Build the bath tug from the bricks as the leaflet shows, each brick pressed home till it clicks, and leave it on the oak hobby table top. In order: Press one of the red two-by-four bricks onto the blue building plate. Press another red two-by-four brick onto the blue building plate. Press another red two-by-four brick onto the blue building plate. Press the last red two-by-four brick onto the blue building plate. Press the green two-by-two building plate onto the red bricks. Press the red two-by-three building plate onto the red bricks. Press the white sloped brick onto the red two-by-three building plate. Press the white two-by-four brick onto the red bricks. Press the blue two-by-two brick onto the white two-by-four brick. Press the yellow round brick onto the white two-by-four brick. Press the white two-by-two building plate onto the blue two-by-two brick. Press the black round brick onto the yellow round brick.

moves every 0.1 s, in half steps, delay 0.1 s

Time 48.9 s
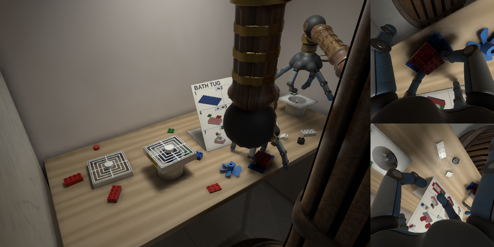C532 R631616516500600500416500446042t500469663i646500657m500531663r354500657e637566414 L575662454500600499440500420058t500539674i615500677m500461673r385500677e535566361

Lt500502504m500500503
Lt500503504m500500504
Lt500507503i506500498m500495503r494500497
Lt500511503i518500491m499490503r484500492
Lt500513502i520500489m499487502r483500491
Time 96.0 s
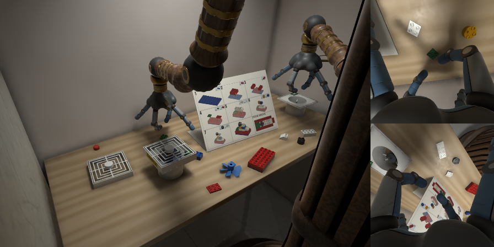C532 R631616516500600500416500446042t500469663i646500657m500531663r354500657e637566414 L473652500501600499462500408042t500531663i646500657m500470663r356500660e513554407

hold
L499498497
hold
hold
L499506497
L497514496500498500500
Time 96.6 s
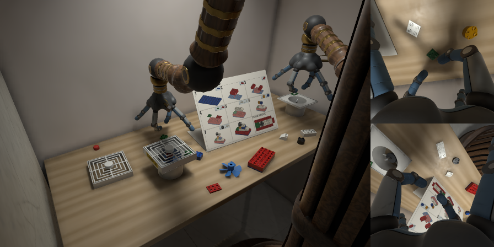C532 R631616516500600500416500446042t500469663i646500657m500531663r354500657e637566414 L473653499501600500461500408042t500531663i646500657m500470663r356500660e513554407

L497532496500496500500
L496548498
L497554496502498501500
L499552497t500497500m500502500r498500498
L501536498t500491500m500508500
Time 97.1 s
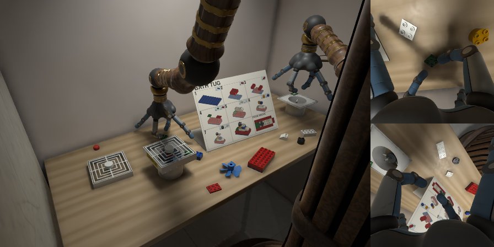C532 R631616516500600500416500446042t500469663i646500657m500531663r354500657e637566414 L472665499501600500464500407041t500530663i646500657m500470663r356500660e510551413

L501518498t500488500m500512500
L499506497t500489500m500512500
Lt500499498i499500501m500503497
Lt500499496i498500502m500504495r499500499
Li497500503
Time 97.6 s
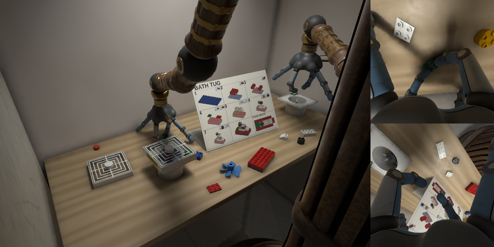C532 R631616516500600500416500446042t500469663i646500657m500531663r354500657e637566414 L472668499500600500464500407025t500522662i645500658m500477662r358500661e510549414

Lt500495499i497500503m500506498r500500499
Li496500504r500500499
L502496496t500495499i496500504r499500499
L502490496
L502478496i499500500
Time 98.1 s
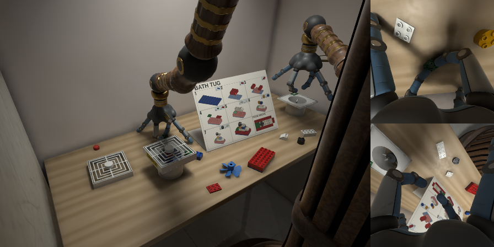C532 R631616516500600500416500446042t500469663i646500657m500531663r354500657e637566414 L472667499500600500464500407025t500521663i640500663m500477663r362500665e510550413

L500446496500502500500t500496497i501500499m500507496
L502416492t500495497m500508495r497500497
L504400484500506500500
L508394477500510500500t500494496i502500498m500510494r498500498
L511394472500514500500
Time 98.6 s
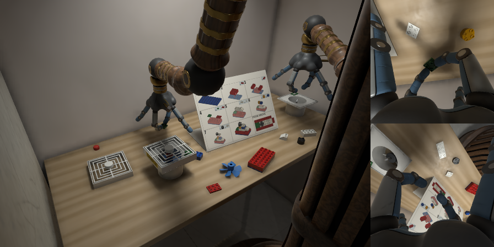C532 R631616516500600500416500446042t500469663i646500657m500531663r354500657e637566414 L473645496500600501460501409024t500521663i638500665m500477664r364500666e515557401

L515396467500514500500t500493495m500511493r496500497
L523400462501514498500t500492495i503500498m499512492r496500497
L530402457501514498500
L542406456500510500500t500491494m500514491r499500499
L555412457500504500500
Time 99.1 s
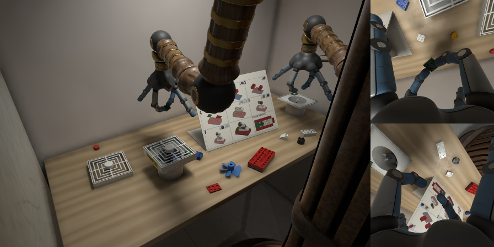C532 R631616516500600500416500446042t500469663i646500657m500531663r354500657e637566414 L481618486499600504449503414024t500521664i637500665m500477664r362500664e520562388

L571422461502496501500t500490493i501500499m500515490r501500500
L587434465502488501500m500516489r499500499
L602456471500484500500t500489492i499500500m500517488
L612478474497482501500
L615502476496482500500t500488491m499518487r497500498
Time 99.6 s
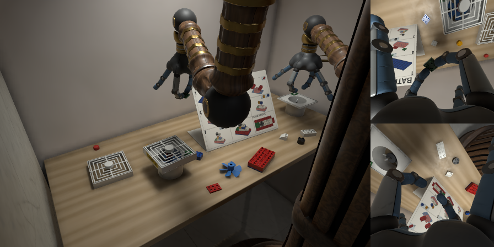C532 R631616516500600500416500446042t500469663i646500657m500531663r354500657e637566414 L505603478496600505459503409024t500521664i632500669m500477663r366500668e527565377

L613524475495488497500
L607538465495496497500t500487490i505500497m500520486r498500498
L600542454495504497500
L594546444495510497500i503500497m500521485r501500500
L589548439495514497500t500486489i500500499m500522484r505500503
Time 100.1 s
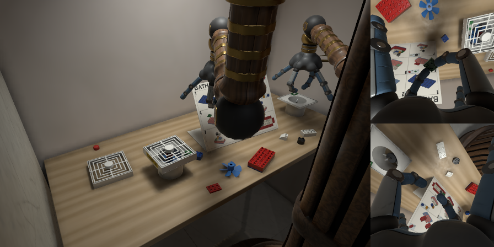C532 R631616516500600500416500446042t500469663i646500657m500531663r354500657e637566414 L534613467497600500461499408024t500521664i634500667m500477663r365500666e531566366

L586550437496516498500i496500502m499522483r507500505
L583552438498516499500t500485488i492500505m499523482r508500505
L582558440499516497500
L580562443500516496500t500484487i493500504m500524481
L573570448502516496500i495500503m500525481r504500502
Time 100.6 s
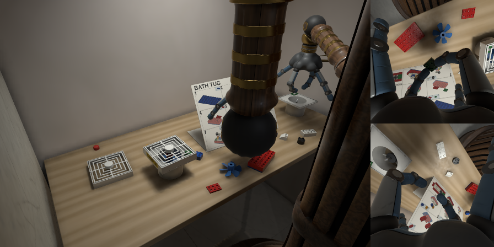C532 R631616516500600500416500446042t500469663i646500657m500531663r354500657e637566414 L557628451498600498447498415024t500521664i626500672m500477663r374500672e533566352

L566578454502514496500t500483487i496500502m500526480r504500502
L554588463502510496500
L539592473502508496500t500482485i497500501m499527478r503500501
L523586483
L509572491501502498500t500481484i498500501m500528477r502500501
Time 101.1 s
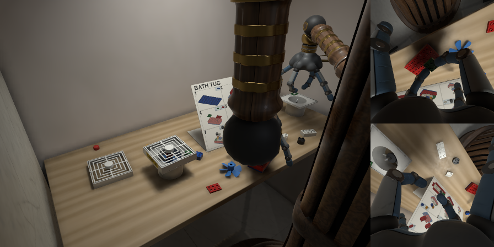C532 R631616516500600500416500446042t500469663i646500657m500531663r354500657e637566414 L571652443499600499440499420024t500521664i620500674m500477663r380500675e533566348

L501546498
L498520499t500480483i498500501m500529476r502500501
L498504499
L499500497t500479482i497500501m499530474r503500501
hold
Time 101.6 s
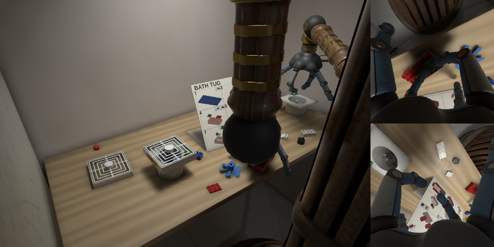C532 R631616516500600500416500446042t500469663i646500657m500531663r354500657e637566414 L571659443500600500439499420024t500521664i617500676m500477663r383500676e533566349

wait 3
Li499500501m500530475r501500501
hold
hold
L498500499500502500500
L498502499500506500500
L498502499
L498502499
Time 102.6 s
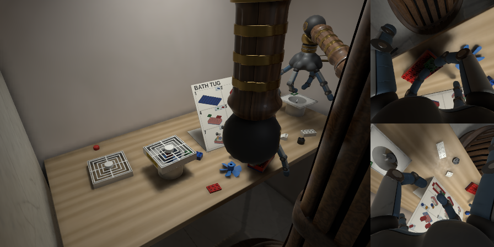C532 R631616516500600500416500446042t500469663i646500657m500531663r354500657e637566414 L571659443500600499437499422024t500521664i616500677m500477663r384500677e533566349

L498502499
L501502498
L501502498
L500500500
L498500499
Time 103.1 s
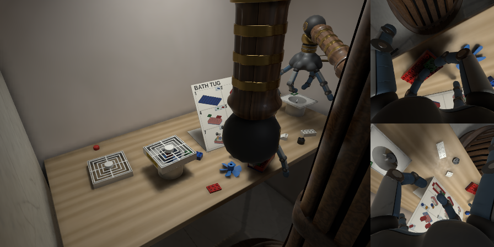C532 R631616516500600500416500446042t500469663i646500657m500531663r354500657e637566414 L571660443500600499437499422024t500521664i616500677m500477663r384500677e533566349

L495500497
L498500495
L503502495
L502504496
L501506498
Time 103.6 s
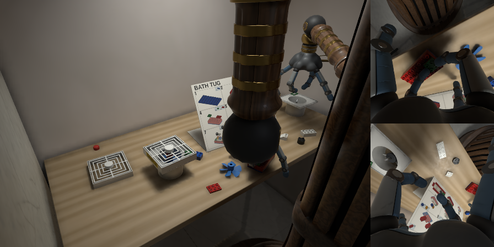C532 R631616516500600500416500446042t500469663i646500657m500531663r354500657e637566414 L571660443500600499437499422024t500521664i616500677m500477663r384500677e533566349

L500512500
L498518499
L499520497
L499524497
hold
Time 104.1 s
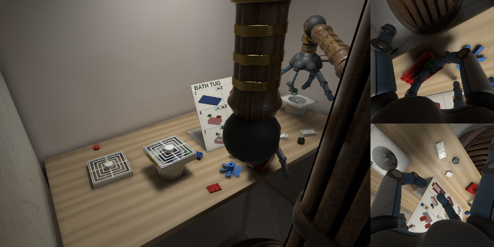C532 R631616516500600500416500446042t500469663i646500657m500531663r354500657e637566414 L571661443500600500437500422025t500522663i616500677m500477662r384500677e533566350

hold
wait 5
L497512496t500489493m500516490
L497502496t500499500m500501500
L497500496t500501500m500499500
Lt500502500m500498500
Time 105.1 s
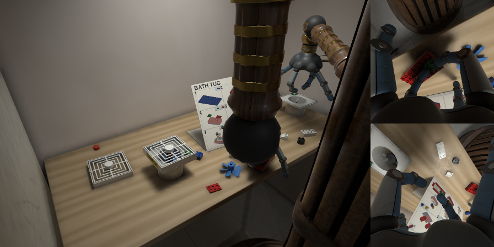C532 R631616516500600500416500446042t500469663i646500657m500531663r354500657e637566414 L571661443500600500437500422025t500522663i616500677m500478662r384500677e533566349

Lt500503500m500497500
L500498496t500504500m500496501
L501486498t500504500m500495501
L501476498t500496500i530500480m499501501r470500480
L501482498m499504501
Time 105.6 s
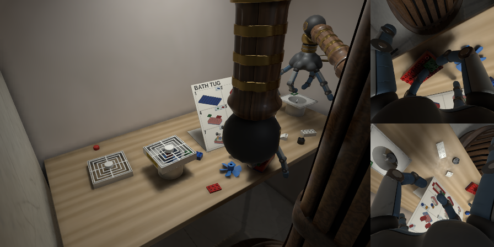C532 R631616516500600500416500446042t500469663i646500657m500531663r354500657e637566414 L571659443500600500437500422034t500527663i617500676m501473663r383500676e533566349

L501492498503500499500t500494499i523500484m500505500r477500484
Lt500495500m500505500
L499498497500500500500t500495500m500506500
Lt500495500m500505500
Lt500495500m500506500
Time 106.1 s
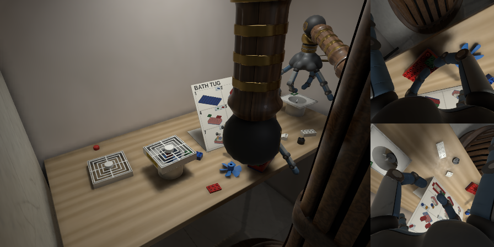C532 R631616516500600500416500446042t500469663i646500657m500531663r354500657e637566414 L571657443500600500437500422017t500517663i646500657m500481663r354500657e533566348

Lt500495500m500506500
Lt500495500m500506500
Lt500495500m500506499
L499500497t500495500m500506499
L499506497t500496500m500506500
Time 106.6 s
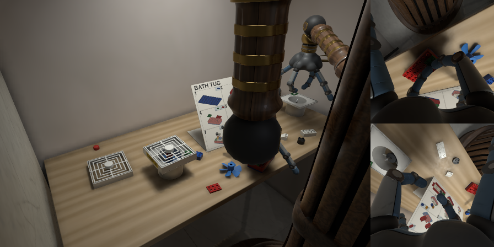C532 R631616516500600500416500446042t500469663i646500657m500531663r354500657e637566414 L571657443500600500437500422000t500509663i646500657m500489663r354500657e533566348

L499514497t500496496i498500502m500508494r502500502
L501516498t500492494i492500506m500512491r508500506
L501516498t500496497m500505496
L499520497t500495497i492500506m500507495r508500506
L499526497t500488491i494500504m500518486r506500505
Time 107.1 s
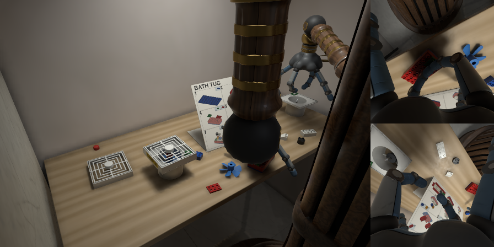C532 R631616516500600500416500446042t500469663i646500657m500531663r354500657e637566414 L571660443500600500437500422000t500507661i639500663m500493661r361500663e533566349

L499526497t500482486i494500504m500526477r507500505
L497526496t500481486i493500505m500527476r508500505
Li494500504r508500505
L498524495i493500504r508500505
L498522495t500483487i494500504m500526478r507500504
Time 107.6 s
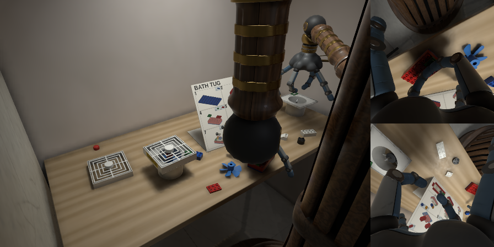C532 R631616516500600500416500446042t500469663i646500657m500531663r354500657e637566414 L571660443500600501437500422000t500505659i629500669m500493659r372500671e533566349

L498506495t500489492i501500500m500519485r498500499
L498490495t500500499i511500493m500505497r486500491
L498480495t500508502i515500489m500494502r484500489
L497472496t500505502i514500490m500495502r485500489e491498495
L484460487500504500500t500509502m500490502r490500492
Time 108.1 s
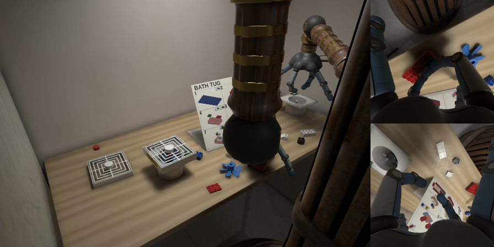C532 R631616517500600500416500446042t500469663i646500657m500531663r354500657e637566414 L571657443500600500437500422000t500511661i638500664m500491661r363500664e532566348

L466452475500512500500t500512501i505500496m500487502
L437464457500520500500t500515500i503500498m500484501
L413484442500528500500t500516501m500482502r498500499
L401496435500532500500t500512502m500487502
L395500433499534502500m500492502
